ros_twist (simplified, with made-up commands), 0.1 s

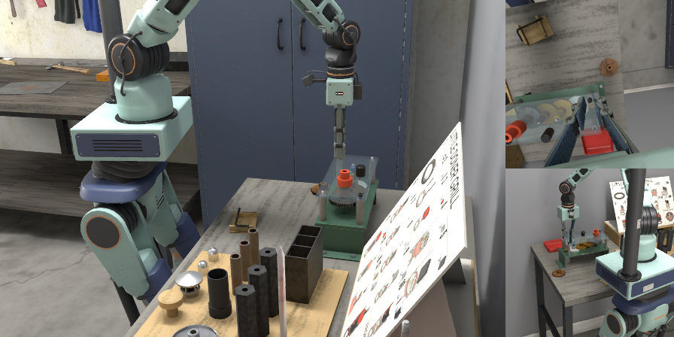R 492 64 158, 0 0 -100, 5 100 0, 19. Base. Camera 490 -1288 672, -15 91 -38, 99 14 -5

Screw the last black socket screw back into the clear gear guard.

twist: {linear: {x: 0.000, y: 0.000, z: 0.000}, angular: {x: 0.00, y: 0.00, z: 0.00}}
gripper: {position: 0.000}
cmd_vel: {linear: {x: 0.000, y: 0.000}, angular: {z: 0.00}}
